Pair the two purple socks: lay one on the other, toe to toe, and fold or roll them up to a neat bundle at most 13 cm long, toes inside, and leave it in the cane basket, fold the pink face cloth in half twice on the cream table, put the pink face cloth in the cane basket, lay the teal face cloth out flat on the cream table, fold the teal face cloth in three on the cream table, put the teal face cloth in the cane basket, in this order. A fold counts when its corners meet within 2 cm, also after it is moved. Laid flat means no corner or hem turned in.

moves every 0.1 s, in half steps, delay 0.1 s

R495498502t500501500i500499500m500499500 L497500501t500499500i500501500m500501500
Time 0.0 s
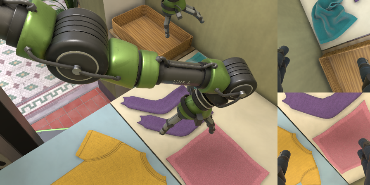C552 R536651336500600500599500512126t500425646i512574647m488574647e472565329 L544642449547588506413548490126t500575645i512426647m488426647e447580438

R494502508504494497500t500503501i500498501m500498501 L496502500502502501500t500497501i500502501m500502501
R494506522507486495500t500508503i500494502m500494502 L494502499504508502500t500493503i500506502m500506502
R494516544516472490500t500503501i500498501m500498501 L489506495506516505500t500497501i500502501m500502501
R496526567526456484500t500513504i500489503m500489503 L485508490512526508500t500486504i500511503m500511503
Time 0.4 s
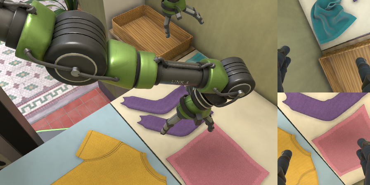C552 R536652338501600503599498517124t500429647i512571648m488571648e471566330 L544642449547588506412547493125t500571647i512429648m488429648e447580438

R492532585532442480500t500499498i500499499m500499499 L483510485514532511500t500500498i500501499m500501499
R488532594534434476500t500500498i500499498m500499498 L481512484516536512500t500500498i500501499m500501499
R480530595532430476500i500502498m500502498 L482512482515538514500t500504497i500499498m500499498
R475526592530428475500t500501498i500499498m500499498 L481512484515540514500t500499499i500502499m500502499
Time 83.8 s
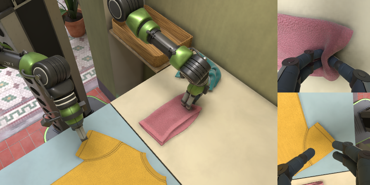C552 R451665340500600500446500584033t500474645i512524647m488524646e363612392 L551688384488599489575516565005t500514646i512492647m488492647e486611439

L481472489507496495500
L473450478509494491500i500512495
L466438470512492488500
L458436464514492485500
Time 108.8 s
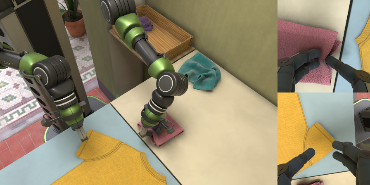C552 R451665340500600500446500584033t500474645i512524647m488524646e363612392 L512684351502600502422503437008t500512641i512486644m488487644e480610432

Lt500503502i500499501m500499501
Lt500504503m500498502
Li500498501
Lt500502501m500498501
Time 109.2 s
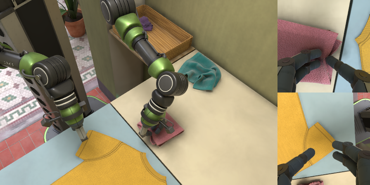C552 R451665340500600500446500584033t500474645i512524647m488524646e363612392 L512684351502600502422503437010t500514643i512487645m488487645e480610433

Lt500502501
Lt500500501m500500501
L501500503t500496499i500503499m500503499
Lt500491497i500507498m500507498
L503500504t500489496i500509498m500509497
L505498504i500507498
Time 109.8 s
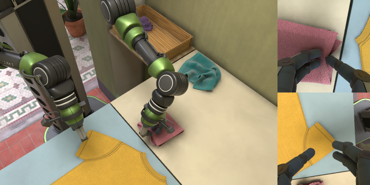C552 R451665340500600500446500584033t500474645i512524647m488524646e363612392 L512684351502600502422503437007t500512644i512488645m488488645e480610433

Lt500494498i500505499m500505499
L502498505t500495498i500505499m500505499
hold
L501500503t500494498m500505498
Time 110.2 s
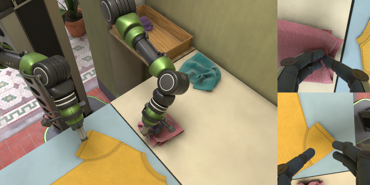C552 R451665340500600500446500584033t500474645i512524647m488524646e363612392 L513683351502600502422503437000t500507642i512493644m488492644e480610433

L501502503i500505498m500505498
hold
Lm500506498
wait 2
L501496503501500498500t500494497
L503490504503500495500i500505498
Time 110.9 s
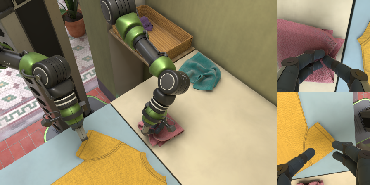C552 R451665340500600500446500584033t500474645i512524647m488524646e363612392 L513683352502600502422503437000t500506643i512493645m488493645e480610433

L505482507506500492500
L507476508507500490500
L509478509506500492500
L505482507505500494500
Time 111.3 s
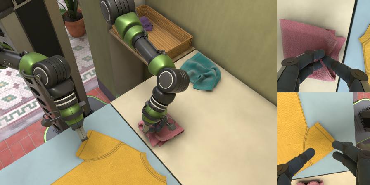C552 R451665340500600500446500584033t500474645i512524647m488524646e363612392 L514680353506600505423508437000t500506642i512493644m488493645e480611434

hold
L501496503
L499500502501500498500
hold
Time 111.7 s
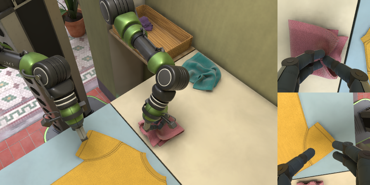C552 R451665340500600500446500584033t500474645i512524647m488524646e363612392 L515678354509599507423512437000t500506642i512494644m488493645e479611434

L499502502
hold
L496506498499500502500
L493512496498500504500
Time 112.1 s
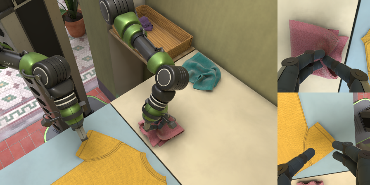C552 R451665340500600500446500584033t500474645i512524647m488524646e363612392 L515678354510599508423512437000t500506642i512494644m488493645e479611434

L487520494496500505500
L486524493496500505500
L485524495496500505500
L487518496
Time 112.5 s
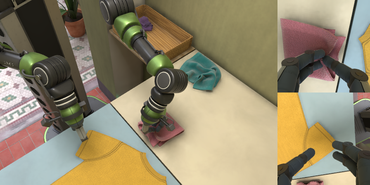C552 R451665340500600500446500584033t500474645i512524647m488524646e363612392 L513681352507600506423509437000t500506642i512494644m488493645e479611433

hold
L496506500499500502500
hold
hold
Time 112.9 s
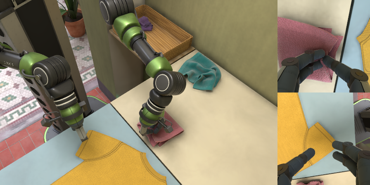C552 R451665340500600500446500584033t500474645i512524647m488524646e363612392 L512683352505600505423507437000t500506642i512493644m488493645e479611433

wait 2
Lt500494498
Lt500501500i500498500m500499500
Lt500515503i500485502m500486502
Lt500524503i500477502m500478502
Lt500524502i500478501m500478501
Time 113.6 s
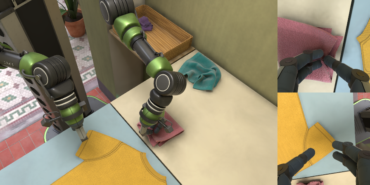C552 R451665340500600500446500584033t500474645i512524647m488524646e363612392 L512683352505600505423507437008t500513644i512487645m488487646e479611433

Lt500515501i500486501
hold
hold
Li500499500
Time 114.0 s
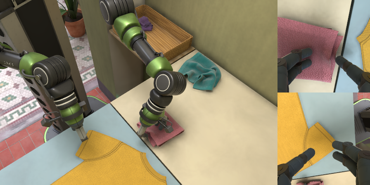C552 R451665340500600500446500584033t500474645i512524647m488524646e363612392 L512683352505600505423507437046t500532646i512470647m488469646e479611433

hold
hold
L498500499
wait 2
L497500501
L497500501501500498500
L496500500
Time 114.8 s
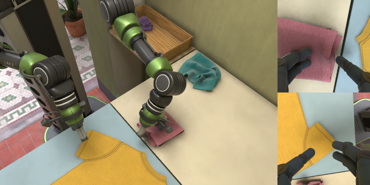C552 R451665340500600500446500584033t500474645i512524647m488524646e363612392 L512683351505600505423507437046t500532646i512469647m488469646e479611433

hold
L497500501
hold
L497500501
hold
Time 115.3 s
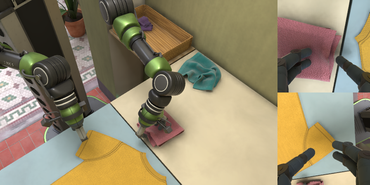C552 R451665340500600500446500584033t500474645i512524647m488524646e363612392 L511683351506600505423508437046t500532646i512469647m488469646e479611433

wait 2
L499506502
L499512502
L499516502
L500516500498500499500
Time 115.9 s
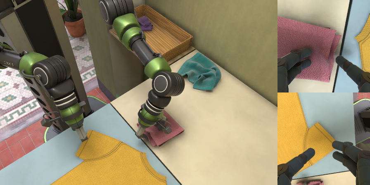C552 R451665340500600500446500584033t500474645i512524647m488524646e363612392 L511684351506600505423508437046t500532646i512469647m488469646e479611433

hold
hold
hold
L502502505501500498500t500495500i500505500m500504501
L504504506
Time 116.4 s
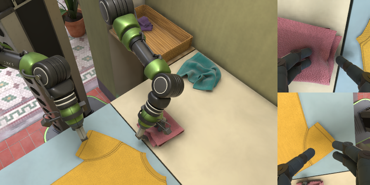C552 R451665340500600500446500584033t500474645i512524647m488524646e363612392 L511685351506600505423508437046t500532646i512469647m488469646e479611433

L505502507t500494500i500505500m500505500
L505502507499500502500t500494500i500506500m500506500
L505500507497500505500t500494500m500506500
L505500507495500506500t500494500i500505500m500505500
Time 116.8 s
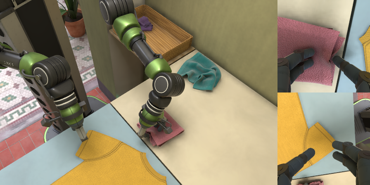C552 R451665340500600500446500584033t500474645i512524647m488524646e363612392 L512685352506600505423508437033t500525646i512475647m488474647e479611433

L505500507495500506500t500494500i500506500m500506500
L505500507496500505500t500494500i500506500m500506500
L505500507t500494500i500506500m500506500
L506500505t500494500i500506500m500506500
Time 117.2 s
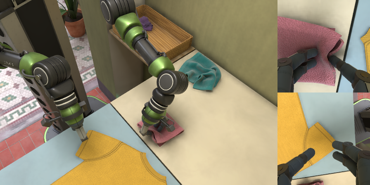C552 R451665340500600500446500584033t500474645i512524647m488524646e363612392 L513685353503600502423503437021t500518646i512481647m488480647e480611434

L505502504t500494500i500506500m500506500
L505502504t500494500i500506500m500506500
L504502506501502498500t500494499i500506499m500506499
L505502507t500493499i500507499m500507499
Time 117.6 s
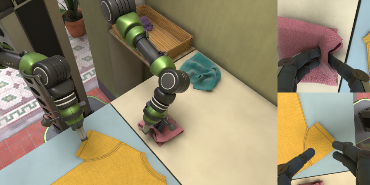C552 R451665340500600500446500584033t500474645i512524647m488524646e363612392 L514685354503600502423503437009t500512646i512486647m488486647e480611435

L505502504503500499500t500493499i500507499m500507499
hold
Lt500494500i500506500m500506500
Lt500499499i500506499m500506499
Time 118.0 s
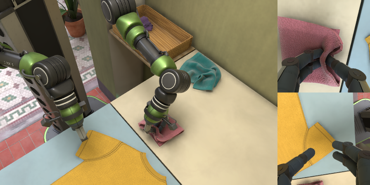C552 R451665340500600500446500584033t500474645i512524647m488524646e363612392 L515685354503600503422504437001t500509647i512491647m488490647e480611434

Li500507499m500507499
Li500508499m500508499
Li500508499m500508499
Lt500493498i500505498m500505498
Lt500487495i500508496m500508496
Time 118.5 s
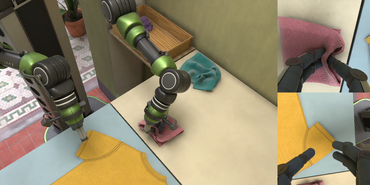C552 R451665340500600500446500584033t500474645i512524647m488524646e363612392 L515685354503600503422505437000t500511647i512494648m488494648e480611434

L499502502t500482492i500511494m500511494
L500496504501500498500t500482492i500512494m500512494
L504488506503500495500
L509476509506500492500
L514466511508500488500
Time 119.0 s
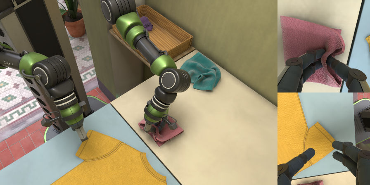C552 R451665340500600500446500584033t500474645i512524647m488524646e363612392 L515684355504600504422506437000t500509646i512495647m488495648e480611435

L523462518511500487500
L528464525511498486500
L537468529511498486500
L540472533511498486500
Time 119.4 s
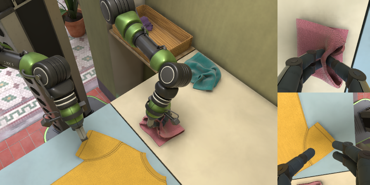C552 R451665340500600500446500584033t500474645i512524647m488524646e363612392 L519678358512599509423515438000t500509646i512495648m488495648e479612436

L535476528508498488500
L525484521506498492500
L514492513
L505496507504500497500
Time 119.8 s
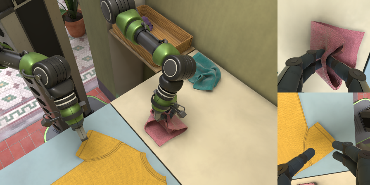C552 R451665340500600500446500584033t500474645i512524647m488524646e363612392 L525673363518597515426524438000t500508646i512495648m488495648e480612437

hold
hold
hold
L490508493496500503500
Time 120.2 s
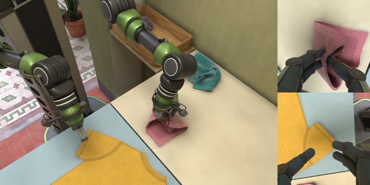C552 R451665340500600500446500584033t500474645i512524647m488524646e363612392 L526672363520597516426525438000t500508646i512495648m488495648e480612437

L479516483495500506500
L462526473489502513500
L452532466488502516500
L454540467485502517500
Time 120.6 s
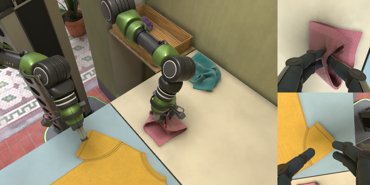C552 R451665340500600500446500584033t500474645i512524647m488524646e363612392 L523674361516598514425521438000t500508646i512495648m488495648e480612436

L463544471485502517500
L474542481487502514500
L482534487490500511500
hold
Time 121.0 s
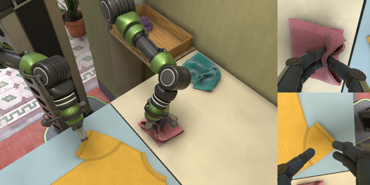C552 R451665340500600500446500584033t500474645i512524647m488524646e363612392 L516682355506600505423508437000t500508646i512495647m488495647e480611435

hold
hold
hold
hold
hold
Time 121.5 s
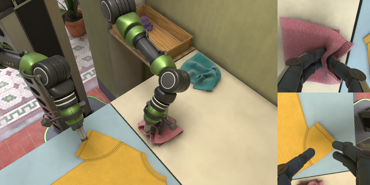C552 R451665340500600500446500584033t500474645i512524647m488524646e363612392 L515684354504600503423505437000t500508646i512495647m488495647e480611434

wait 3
L494502499504500497500t500486493i500510495m500510495
L491502496506500492500t500499497i500498498m500498498
L489502495t500516499i500481499m500481499
L491500496504500495500t500524500i500476500m500476500
L491500496t500525501i500474500m500474500
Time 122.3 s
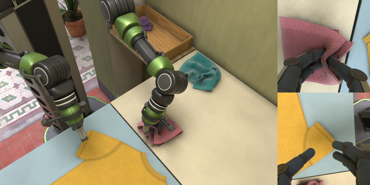C552 R451665340500600500446500584033t500474645i512524647m488524646e363612392 L514684353507600505423509437002t500510645i512492646m488492646e479611434

L493500496t500514500i500485500m500485500
L493502496
L495502497497500501500
L493500496496500503500
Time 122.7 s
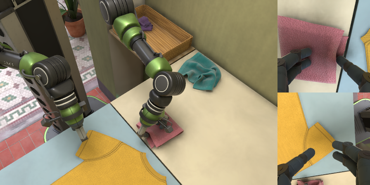C552 R451665340500600500446500584033t500474645i512524647m488524646e363612392 L512684353508599507423510437048t500533645i512468647m488468647e479611433

L493500496
L493500496496500503500
L495502497
L495502497
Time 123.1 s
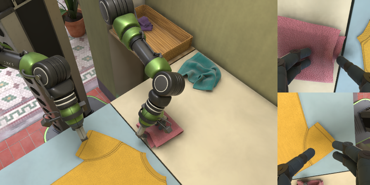C552 R451665340500600500446500584033t500474645i512524647m488524646e363612392 L511684352506600505423508437048t500533645i512468647m488468647e479611433

L495502497499500502500
L494502495
L493502496499500502500
hold
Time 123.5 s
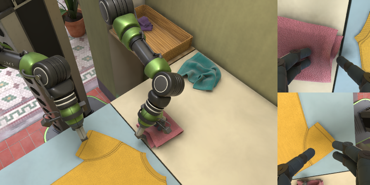C552 R451665340500600500446500584033t500474645i512524647m488524646e363612392 L510684351505600504423507437048t500533645i512468647m488468647e479611433

L497500501
hold
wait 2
L500506500503500495500
L499510497508500488500
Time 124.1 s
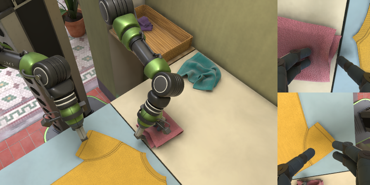C552 R451665340500600500446500584033t500474645i512524647m488524646e363612392 L510684351505600504423506437048t500533645i512468647m488468647e479611433

L498512495513500482500
L498512495518500477500t500499500i500501500m500501500
L500508496517500479500
L501508498513500482500t500497500i500503500m500503500
